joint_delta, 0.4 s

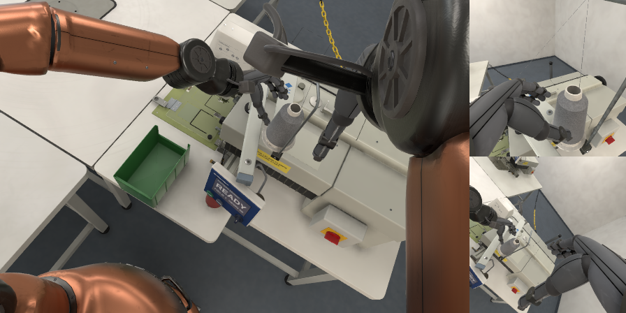R joints -16 1 18 80 -36 77 29, 412 -125 865, 0 0 -100, 100 0 0, 81, tips 13 -10 103, 18 89 104, 3 90 105, -11 90 102. L joints 2 37 20 97 24 8 -5, 582 -44 595, -2 -72 -69, -100 3 0, 64, tips 13 -3 105, 18 -77 106, 3 -81 105, -10 -81 102. Torso joints 525. Camera 188 -84 1121, 43 9 -90, 49 -86 15

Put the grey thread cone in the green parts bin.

R500500500500500500500500 L441524469487505473523505t500504499i500497500m500501500r500500500
